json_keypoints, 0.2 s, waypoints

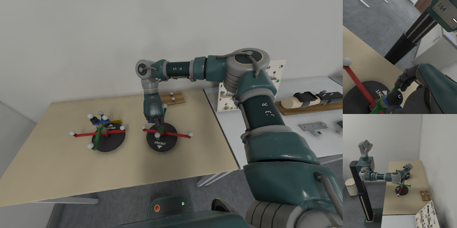R 447 -1 184, 1 -1 -100, -100 -4 -1, 41, tips 18 17 124, 24 73 125, 6 73 126, -10 41 64, -21 39 58. Base. Head -8 52. Camera 129 -13 632, 61 -8 -79, -14 -99 0
{"arm": {"points": [445.9, -0.2, 304.0, 477.4, 0.2, 184.3, 416.5, -2.2, 183.7], "thumb": [18.3, 17.1, 124.4], "index": [24.0, 73.1, 125.4], "middle": [6.1, 73.1, 125.6], "ring": [-9.9, 40.8, 64.0], "little": [-21.5, 39.1, 57.7]}, "base": [0.0, 0.0, 0.000], "head": [-0.139, 0.907]}

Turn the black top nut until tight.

{"arm": {"points": [445.1, 0.1, 303.5, 475.5, 3.2, 183.9, 418.0, -2.9, 183.1], "thumb": [15.6, 20.4, 124.4], "index": [24.3, 73.0, 125.4], "middle": [6.0, 72.7, 125.9], "ring": [-9.9, 40.7, 64.2], "little": [-20.8, 39.2, 58.7]}, "base": [0.1, 0.3, 0.001], "head": [-0.138, 0.907]}
